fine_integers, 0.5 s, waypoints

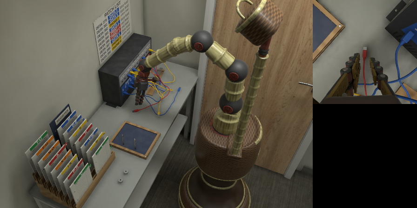R 597 -95 897, 18 10 -98, 54 -84 1, 24. Camera 165 1292 2308, 16 -69 -71, -98 -22 0
59696,-9458,89738,-29571,-8658,-3058,2379

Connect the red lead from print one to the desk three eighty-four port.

59297,-9490,82256,-30083,-7061,-3129,2380
